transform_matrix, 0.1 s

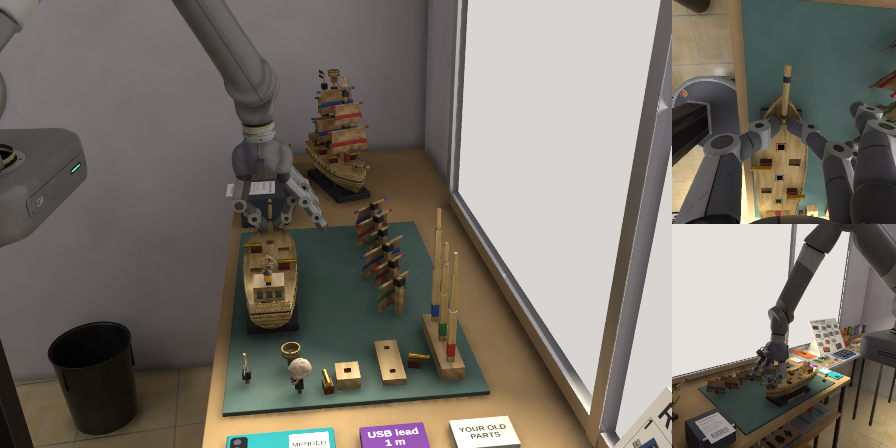R 418 334 119, 3 6 -100, 99 11 4, 7, tips 0 -17 175, 30 95 176, 0 13 178, -30 101 174. Base. Camera 598 -830 668, -4 90 -43, 100 3 -3
matrix: -0.112 0.993 0.029 0.418 0.992 0.110 0.056 0.334 0.053 0.035 -0.998 0.119; gripper: 0.007; thumb: 0.000 -0.017 0.175; index: 0.030 0.095 0.176; middle: 0.000 0.013 0.178; ring: -0.030 0.101 0.174
base: 0.000 0.000 0.000

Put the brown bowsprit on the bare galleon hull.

gripper: 0.012; thumb: 0.000 -0.020 0.174; index: 0.030 0.094 0.177; middle: 0.000 0.016 0.177
